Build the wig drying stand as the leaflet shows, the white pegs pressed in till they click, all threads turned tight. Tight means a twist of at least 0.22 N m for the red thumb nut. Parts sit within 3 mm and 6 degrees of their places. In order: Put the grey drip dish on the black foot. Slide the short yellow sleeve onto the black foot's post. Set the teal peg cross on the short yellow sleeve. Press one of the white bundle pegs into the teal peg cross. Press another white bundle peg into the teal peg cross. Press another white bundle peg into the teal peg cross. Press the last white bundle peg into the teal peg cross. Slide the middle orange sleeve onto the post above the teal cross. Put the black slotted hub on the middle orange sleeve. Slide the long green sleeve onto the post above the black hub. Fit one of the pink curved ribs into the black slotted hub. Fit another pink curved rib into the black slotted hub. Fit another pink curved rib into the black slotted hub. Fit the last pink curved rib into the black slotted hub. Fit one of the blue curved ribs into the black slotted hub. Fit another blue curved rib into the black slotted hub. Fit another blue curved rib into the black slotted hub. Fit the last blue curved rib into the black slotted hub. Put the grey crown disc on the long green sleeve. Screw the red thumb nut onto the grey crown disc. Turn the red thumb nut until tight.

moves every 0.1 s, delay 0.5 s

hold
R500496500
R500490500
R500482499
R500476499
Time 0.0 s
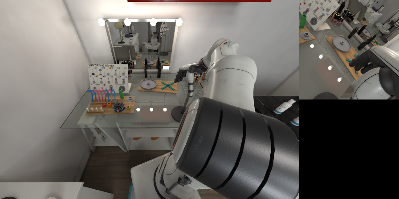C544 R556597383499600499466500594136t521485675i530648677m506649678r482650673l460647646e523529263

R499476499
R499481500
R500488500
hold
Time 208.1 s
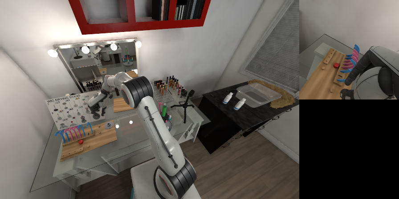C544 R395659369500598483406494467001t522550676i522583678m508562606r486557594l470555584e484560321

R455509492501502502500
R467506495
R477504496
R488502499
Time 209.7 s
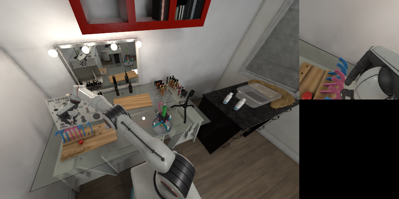C544 R346670360497598482404492473001t522550676i522583678m508562606r486557594l470555584e460597323

R505505491501500500500
R506509490
R505510490
R505511493
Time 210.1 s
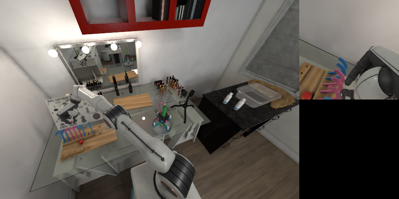C544 R346670360497598482404492473001t522550676i522583678m508562606r486557594l470555584e460596322

R503510496
R502508498
R501506499
R501503499500501500500
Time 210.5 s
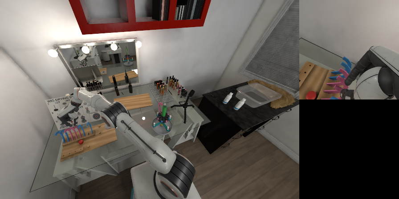C544 R348674356497599483404493473001t522550676i522583678m508562606r486557594l470555584e461589321

hold
hold
hold
Rt499504500i500496500
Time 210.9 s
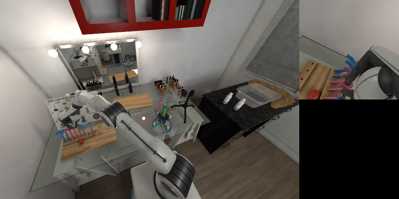C544 R348678355498599483404493473001t522550676i522583678m508562606r486557594l470555584e461589320

hold
Rt500504500
Rt500504500i500496500
Ri500496500
Rt500501500i500498500
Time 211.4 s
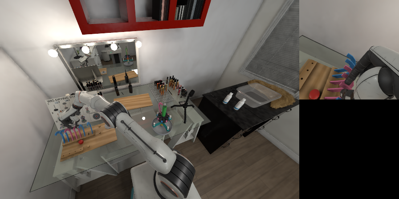C544 R348679355498599483404493473000t522551676i522583678m508562606r486557594l470555584e461589320

Rt501509496i502490496m500500498r500501498l500500499
Rt503521492i504480491m501499495r500500496l500500496
Rt503530487i505472487r500500496l501501496
Rt503529488m500500495r500500496l501501496
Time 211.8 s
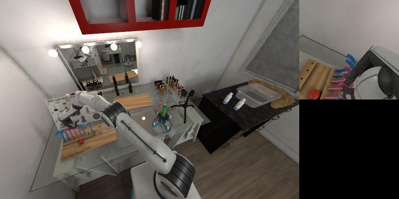C544 R348679355497599483404493473000t521555677i523579678m508562606r486557594l470555584e461589320

Rm500500495r500500496l501501496
Rt503527489r500500496
Rm500500496r500501496l500501497
Rm500500496r500501496l500501497
hold
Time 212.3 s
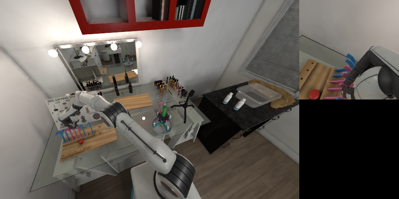C544 R348679355498599483404493473000t522557676i525577677m509561601r486557590l470556581e461589320

Rm500500496r499501496l500501497
hold
Rm500501497r499502498l500501498
R502499498
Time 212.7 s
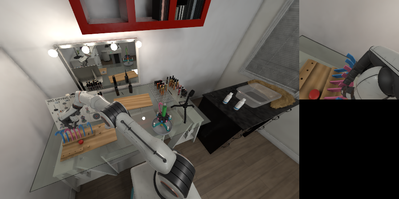C544 R348679355497599483404493474000t523557676i526577678m509561596r486557585l470557577e461589320

Rm500502498r500502499l500501499
hold
Rt503527488m500502499r500502499
R501498500
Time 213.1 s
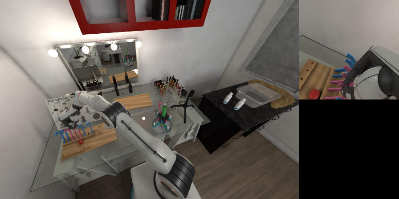C544 R348679355497599483404493474000t523557676i526577678m509561591r486558581l469558573e461589320

R501497500
R501495500
R501491500
R502487500
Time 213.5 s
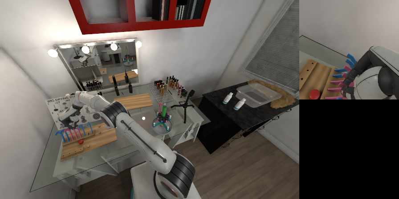C544 R348679355497599483404493474000t523557676i526577678m509564589r486560580l469560572e461589320

R502483499
R501479499t504527489
R501476500
R502476500
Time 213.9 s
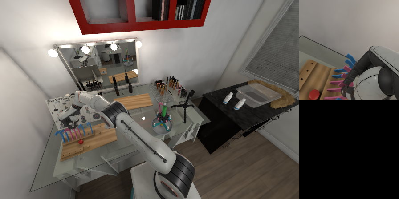C544 R348677355497599483404493474000t523557675i526577678m509564589r486561580l469560572e461588320

R502482499
R501489499
R501494499
hold
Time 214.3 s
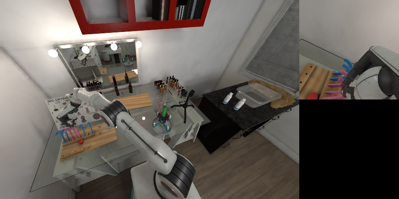C544 R348669355497599483404493473000t523557675i527577678m509564589r486561580l469560572e462585319

hold
hold
R501491499
R501482499t505527488
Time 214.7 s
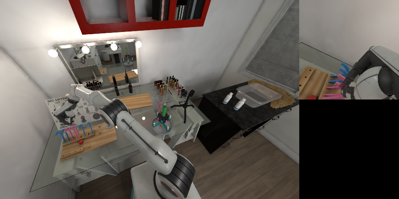C544 R348664355497599483404493473000t523557676i527577678m509564589r486561580l469560572e462584319

R502467499500501500500
R503455499500502500500
R502442499500503500500
R502436499500503500500
R502433499500503500500
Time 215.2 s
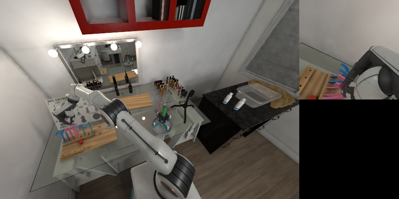C544 R348661355497599483404493473000t523557676i527577678m509564589r486561580l469560572e463583319

R504436499500504500500
R509443499500508500500
R514454499500511499500
R517470499500513500500
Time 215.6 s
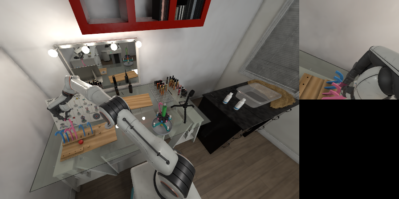C544 R348641355496598483403493477000t523557675i527577678m509564589r486561580l469560572e465576317

R519487500501514500500t506527489i502473487
R521495500501515500500
R520494500500515500500
R523496501501518500500i505474488
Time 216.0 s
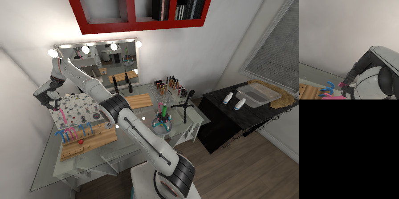C544 R350615356495598484401493487000t523557675i527577678m509564589r486561580l469560572e469568314

R530500501502522500500
R535502500501525500500
R534502500501526500500
R532503501501525499500
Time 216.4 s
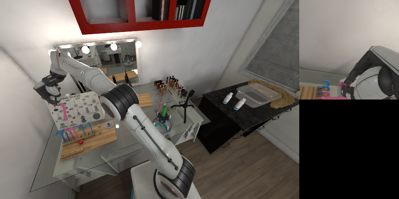C544 R357609356491599485401493509000t523557676i523576677m509564589r486561580l469560572e481551305

R531504500501524498500
R530503500502523498500
R530503501502524498500
R530502501501524498500
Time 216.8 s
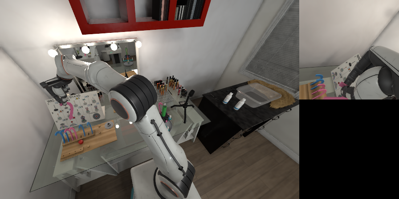C544 R370609357486598489410492542000t523557676i524577677m509564589r486561580l469560572e496538293

R529503501501523498500
R530503501501525498500
R536504502501529498500
R542504503501534498500
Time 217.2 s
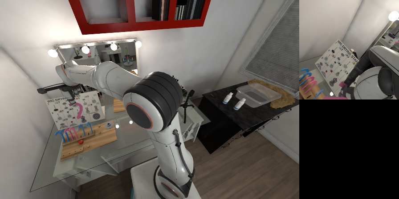C544 R383611358484599495431492572000t523557676i524577677m509564589r486561580l469560572e507532283

R547505504500538498500
R550506503500542497500
R551507504500543497500
R551507504500543497500
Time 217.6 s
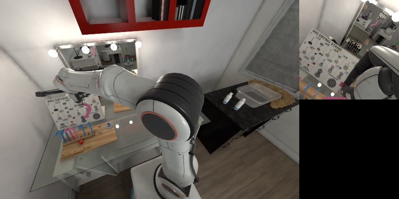C544 R396613359484599502463493593000t523557676i524577677m509564589r486561580l469560572e513530278

R552507504499543497500
R551508504498543497500
R551508505498544497500
R552508505498544497500
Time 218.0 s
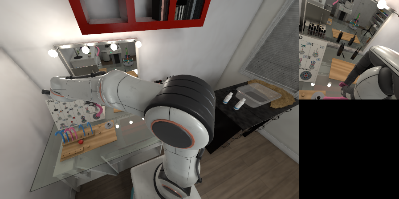C544 R417615361488599510521493597000t523557676i524577677m509564589r486561580l469560572e513530277

R553508505497544498500
R552507505497544498500
R552507505498543498500
R552508505498543498500
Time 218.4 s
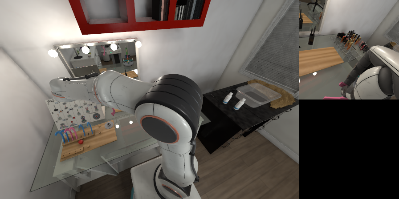C544 R440619363497599514576493565000t523557676i524577677m509564589r486561580l469560572e508532281

R553508505497544499500
R553508505497544500500
R554507506498544500500
R554507505498543500500
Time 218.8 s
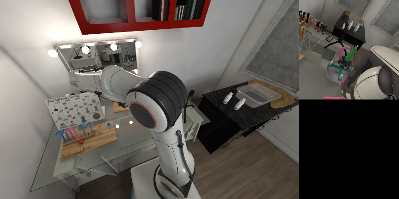C544 R463622365506599510600493505000t523557676i524577677m509564589r486561580l469560572e505534290

R551508505498539500500t505528488
R548509506499535500500
R540510506499526500500
R532512507500516500500
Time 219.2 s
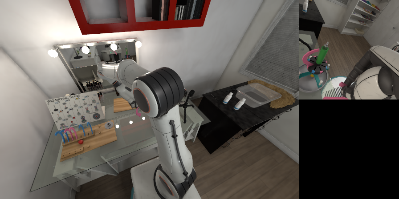C544 R486625367510599502581493443000t523557676i524577677m509564589r486561580l469560572e508536300

R524512507500508499500
R517512506
R512509505
R507505503
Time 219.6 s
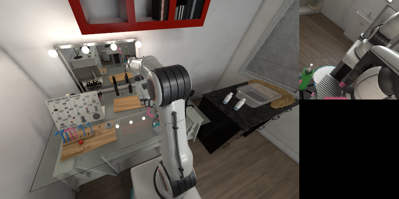C544 R507629369509599494537491408000t523557675i524577677m509564589r486561580l469560572e516538308

R504502501
R501500500501500500500
R500499499
hold
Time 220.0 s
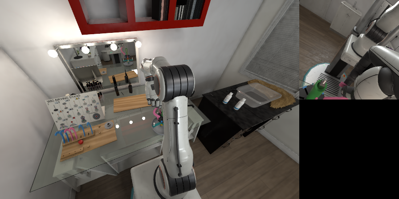C544 R517635372508599492527490404000t523557675i524577677m509564589r486561580l469560572e518540312

hold
hold
hold
hold
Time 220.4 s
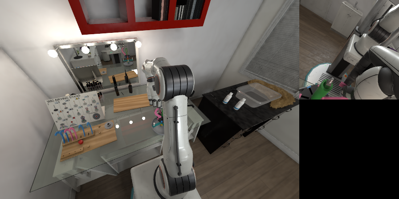C544 R518636373508599493527491404000t523557675i524577677m509564589r486561580l469560572e519540312

R500500499
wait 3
R501499499501496500500
R502500499501492499500
R502500499501491499500
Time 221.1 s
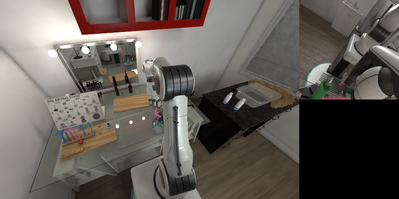C544 R518636373508599493527491404000t523557675i524577677m509564589r486561580l469560572e519540312

R501500500501492499500
R501499500
R501499499500498500500
hold
hold
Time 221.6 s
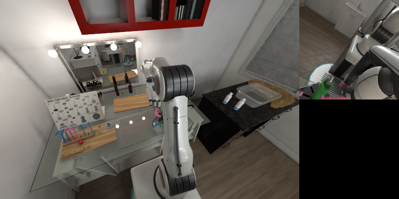C544 R519636373510599495534492406000t523557675i524577677m509564589r486561580l469560572e518539311

R500502499
R500504500501501500500
R501503500
R501501499
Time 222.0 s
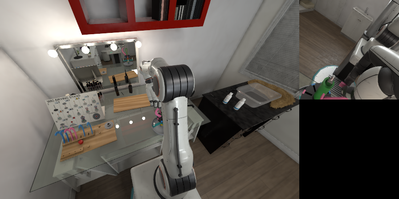C544 R519636374510599496540492409000t523557675i524577677m509564589r486561580l469560572e517539310

R501501498500500500500
R500502498
R500503498
R500503498
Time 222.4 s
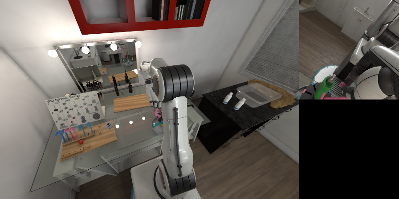C544 R519637374510599496539493408000t523557675i524577677m509564589r486561580l469560572e517539310

R501504499
R501505500
Rt505527489
hold
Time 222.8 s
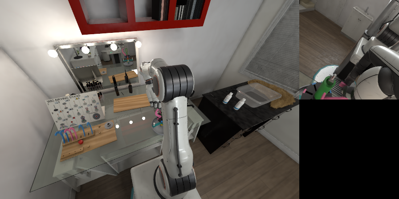C544 R519639373511599496539492408000t523557675i524577677m509564589r486561580l469560572e517539310

hold
R501503499
R501506499500499500500
R500506498
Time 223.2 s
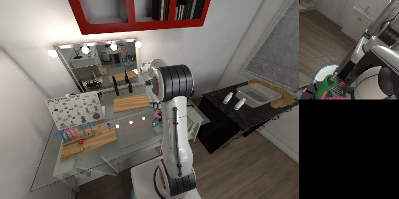C544 R519641373511599496539492408000t523557675i524577677m509564589r486561580l469560572e517540311

R500505498
R501503499
R501501499
hold
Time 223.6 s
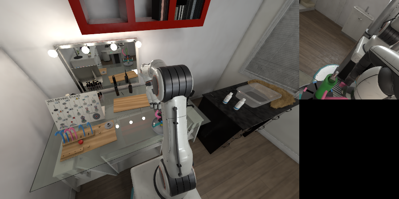C544 R519642374511599496540492409000t522557676i524577677m509564589r486561580l469560572e517540311

hold
Rt502514495i502486495
Rt500501500i500499500
Rt500499500i500501500
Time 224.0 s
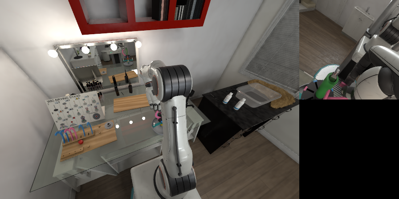C544 R519643373511599496540492409000t522557676i523577677m509564589r486561580l469560572e517540312

Rt500498500i500501500
Ri500502499
Rt501498500
Ri500502500
hold
R500498499t500498500m500500503r500499502l500499502
R499495498t499498500i499502500m500498509r500500505l501497507
R497490497t499498501m500499506r500498505l501498505
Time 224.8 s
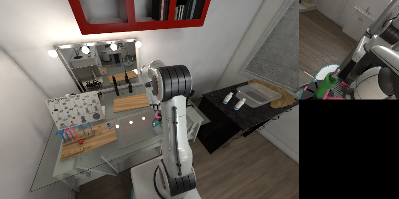C544 R519644373511599496540492409000t522554676i523579677m509564589r486561580l469560572e517540312

R495484496500499500500t499498501i499502501m500498509r500497509l501498508
R490479496500496500500m500501505l501499506
R483477496500490500500m500502505r500501505l501499505
R472480495500481500500m500500503r500500503
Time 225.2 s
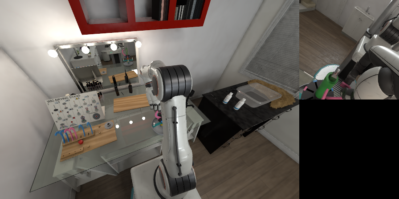C544 R519643373511599496540492409000t522552676i523581678m509564590r486560581l468559573e517540311

R460485494500472499500m500500503r500500503l501500502
R451489494500465499500r500499502
R446493494500460500500m500499502r500499501l500500501
R443495493500458500500
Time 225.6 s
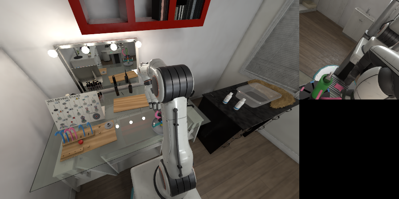C544 R515636372510599497545493411002t522550677i522583679m509563600r486557590l469556582e516538307

R443495493500458500500m500499502
R444495494500458500500
R444495494501458501500
R444495494501457501500
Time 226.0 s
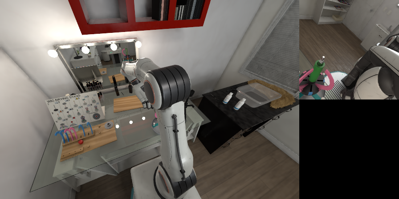C544 R497630370511599502580492440002t522550677i522583679m509563603r486558593l470556585e509536298

R445495494500457501500
R444495495500457501500
R444494495500456502500
R444494495500456502500
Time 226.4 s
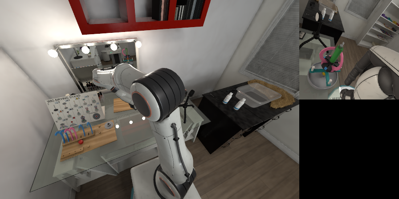C544 R471628368509599508600491501002t521550677i522583679m509562606r486557594l470556585e505534290

R445494495501457502500
R445494496501458503500
R445494496500457503500
R446494497500457503500
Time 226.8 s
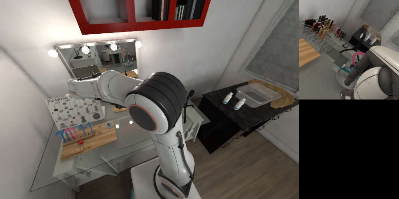C544 R445627366503599511578491562002t521550677i522583679m509562606r486557594l470556585e506532283

R445494497500457503500
R450495497500461503500
R459495499500468503500
R466495500500473503500
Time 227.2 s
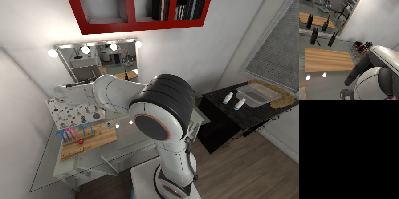C544 R420625363496599510523492597002t521550677i522583679m509562606r486557594l470556585e508531280

R468497500500475503500
R471501501499477503500
R473505501499478503500
R474506501500479502500
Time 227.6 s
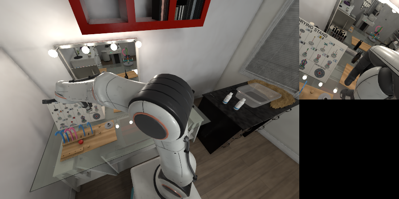C544 R396624361492600504463493593002t521550677i522583679m509562606r486557594l470556585e506532282

R473511501500480502500
R473519501499480503500
R473526501499479502500
R472532501499478502500
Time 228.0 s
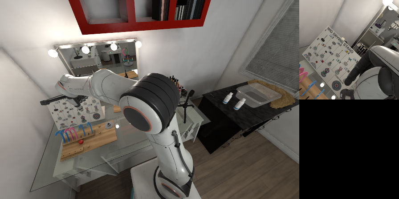C544 R381624360490600500431493572002t521550677i522583679m509562606r486557594l470556585e499535288

R469540500499477502500
R468544500499477502500
R470542500498478502500
R472539500498479502500
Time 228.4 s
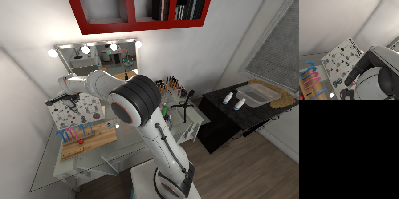C544 R369631359491600497412493546002t521550677i522583679m509562606r486557594l470556585e489542296

R475534501499481503500
R479530501499484502500
R482526502499486502500
R485522502499489502500
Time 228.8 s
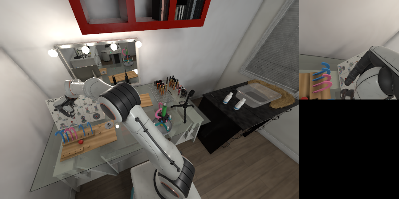C544 R355649357493600493401494512002t521550677i522583679m509562606r486557594l470556585e473559308

R489517501499492501500
R494509500499495501500
R499503500
R502499501
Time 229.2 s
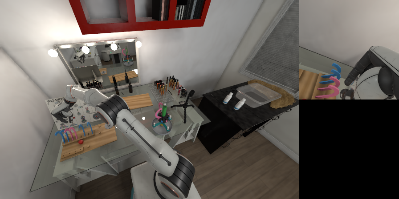C544 R344663357495599491402493483002t521550677i522583679m509562606r486557594l470556585e461582316

hold
hold
hold
hold
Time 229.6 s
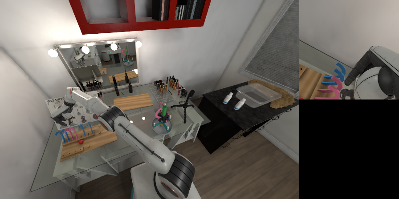C544 R339670356495599489404492472002t521550677i522583679m509562606r486557594l470556585e457597319

R502498499
hold
R502498500
hold
hold
